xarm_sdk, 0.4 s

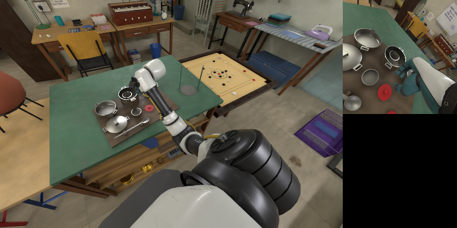R 533 -300 106, 0 -1 -100, 100 4 -1, 23, tips 15 27 124, 24 66 125, 6 65 125, -10 40 66, -21 39 59. Base. Camera 69 -57 586, 43 -44 -79, -69 -73 3
arm.set_servo_cartesian([532.8, -300.2, 105.5, -179.7, 0.5, 92.4])
arm.set_gripper_position(205)
arm.move_thumb(14.6, 27.5, 124.0)
arm.move_index(23.7, 65.9, 125.4)
arm.move_middle(6.1, 65.4, 125.2)
arm.move_ring(-9.8, 40.5, 66.2)
arm.move_little(-21.1, 38.8, 59.4)
base.move(0.0, 0.0, 0.0)

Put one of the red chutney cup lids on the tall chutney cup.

arm.set_servo_cartesian([501.8, -309.7, 81.0, -180.0, 0.1, 92.5])
arm.set_gripper_position(203)
arm.move_index(23.3, 65.3, 124.8)
arm.move_middle(6.0, 66.3, 124.9)
arm.move_ring(-9.9, 40.4, 66.4)
arm.move_little(-20.9, 38.8, 59.4)
base.move(-0.1, 0.0, 0.0)
